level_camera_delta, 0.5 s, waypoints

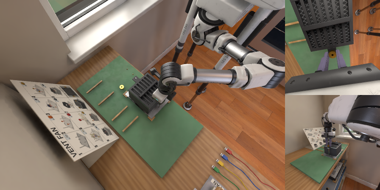R 102 669 267, 0 100 0, 66 0 75, 23. Base. Camera 1625, 2 92 40, 100 -2 0

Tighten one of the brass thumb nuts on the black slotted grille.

R500500499499637500477 B500500500
